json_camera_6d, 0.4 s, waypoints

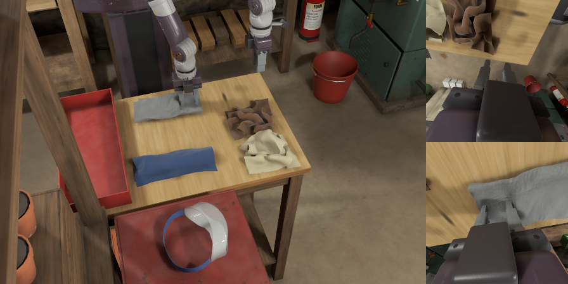R -85 -147 1576, 4 66 75, -99 15 -8, 39. L 153 -259 1477, 3 70 72, -24 -69 68, 31. Base. Camera 1874, -3 -68 -74
{"right": {"position": [-0.085, -0.147, 1.576], "rotation": [0.165, 0.733, -0.660, -0.986, 0.148, -0.082], "gripper": 0.039}, "left": {"position": [0.153, -0.259, 1.477], "rotation": [-0.970, 0.195, -0.147, -0.242, -0.691, 0.681], "gripper": 0.031}, "base": [0.000, 0.000, 0.000]}

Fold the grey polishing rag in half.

{"right": {"position": [-0.087, -0.160, 1.562], "rotation": [0.165, 0.734, -0.659, -0.986, 0.147, -0.082], "gripper": 0.047}, "left": {"position": [0.153, -0.259, 1.477], "rotation": [-0.970, 0.194, -0.146, -0.240, -0.692, 0.680], "gripper": 0.031}, "base": [0.000, 0.000, 0.000]}
